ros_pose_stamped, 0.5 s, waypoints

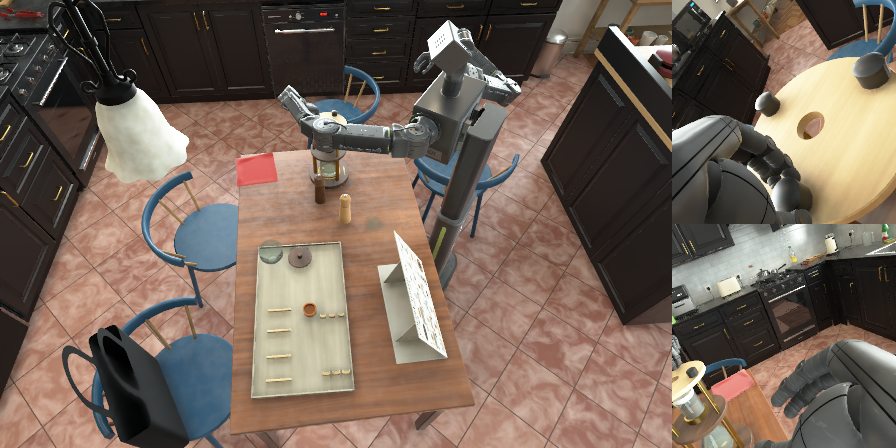R 301 -343 448, 8 86 -50, 100 -9 0, 27, tips 13 20 105, 18 59 106, 3 59 106, -11 60 102, -23 61 92. L 578 124 347, 0 0 -100, 23 97 0, 19, tips 13 -24 104, 20 -55 105, 6 -56 105, -8 -36 47, -18 -35 42. Base. Camera -268 1220 1516, 32 -49 -81, -84 -55 0
right_pose: {position: {x: 0.3010, y: -0.3430, z: 0.4477}, orientation: {x: -0.639, y: -0.585, z: -0.368, w: 0.337}}
right_gripper: {position: 0.0271}
right_thumb: {thumb_x: 0.0126, thumb_y: 0.0195, thumb_z: 0.1046}
right_index: {index_x: 0.0177, index_y: 0.0591, index_z: 0.1057}
right_middle: {middle_x: 0.0030, middle_y: 0.0593, middle_z: 0.1058}
right_ring: {ring_x: -0.0106, ring_y: 0.0598, ring_z: 0.1025}
right_little: {little_x: -0.0231, little_y: 0.0609, little_z: 0.0922}
left_pose: {position: {x: 0.5777, y: 0.1239, z: 0.3466}, orientation: {x: 0.115, y: 0.993, z: 0.001, w: 0.002}}
left_gripper: {position: 0.0188}
left_thumb: {thumb_x: 0.0132, thumb_y: -0.0241, thumb_z: 0.1043}
left_index: {index_x: 0.0201, index_y: -0.0554, index_z: 0.1051}
left_middle: {middle_x: 0.0055, middle_y: -0.0555, middle_z: 0.1050}
left_ring: {ring_x: -0.0084, ring_y: -0.0359, ring_z: 0.0467}
left_little: {little_x: -0.0183, little_y: -0.0352, little_z: 0.0424}
base: {forward: 0.0000, left: 0.0000, turn_left: 0.000}

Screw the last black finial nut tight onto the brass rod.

right_pose: {position: {x: 0.3009, y: -0.3424, z: 0.4479}, orientation: {x: -0.639, y: -0.586, z: -0.368, w: 0.337}}
right_thumb: {thumb_x: 0.0125, thumb_y: 0.0195, thumb_z: 0.1046}
right_ring: {ring_x: -0.0106, ring_y: 0.0590, ring_z: 0.1024}
left_pose: {position: {x: 0.5783, y: 0.1249, z: 0.3460}, orientation: {x: -0.250, y: 0.968, z: 0.005, w: 0.000}}
left_gripper: {position: 0.0256}
left_thumb: {thumb_x: 0.0130, thumb_y: -0.0211, thumb_z: 0.1044}
left_index: {index_x: 0.0205, index_y: -0.0594, index_z: 0.1052}
left_middle: {middle_x: 0.0056, middle_y: -0.0587, middle_z: 0.1048}
left_ring: {ring_x: -0.0085, ring_y: -0.0359, ring_z: 0.0467}
left_little: {little_x: -0.0178, little_y: -0.0348, little_z: 0.0427}
base: {forward: -0.0001, left: 0.0001, turn_left: 0.000}
